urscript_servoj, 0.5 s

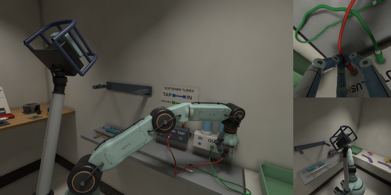R joints 51 41 42 17 83 -79, 469 -473 106, 15 0 -99, 87 48 14, 1, tips 0 -7 147, 10 7 148, -7 1 148. Torso joints 74. Base. Camera -346 -463 542, 84 51 -19, 52 -85 4
servoj([0.8842, 0.7159, 0.7317, 0.2995, 1.4495, -1.3815])
rq_move(254)
set_thumb([0.000, -0.007, 0.147])
set_index([0.010, 0.007, 0.148])
set_middle([-0.007, 0.001, 0.148])
set_torso([0.074])
set_base([0.000, 0.000, 0.0000])

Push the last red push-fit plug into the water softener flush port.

servoj([0.8621, 0.7683, 0.6193, 0.2911, 1.4944, -1.3430])
rq_move(206)
set_thumb([0.000, 0.017, 0.131])
set_index([-0.022, -0.013, 0.122])
set_middle([0.023, -0.013, 0.122])
set_base([0.000, 0.000, -0.0004])
